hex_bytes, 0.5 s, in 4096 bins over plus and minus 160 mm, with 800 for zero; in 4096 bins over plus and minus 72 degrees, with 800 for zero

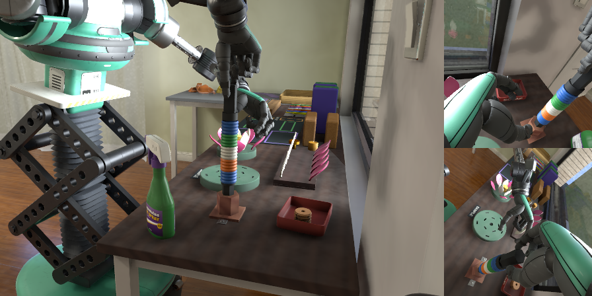R 19 92 751, -1 100 -1, 34 2 94, 19, tips 16 24 124, 15 71 126, 6 44 74, -10 40 66, -22 40 59. L 56 196 851, -31 61 -73, -92 -1 39, 55, tips 15 -12 124, 24 -81 125, 6 -82 126, -10 -40 66, -21 -39 60. Base. Camera 370, 0 28 96, 100 -2 0

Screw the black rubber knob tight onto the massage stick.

7FC8008058027F41D6CE38008008008008008008008008008008008008008008008008008008008008006D0800800800800800800800800800800800800800800800800800800
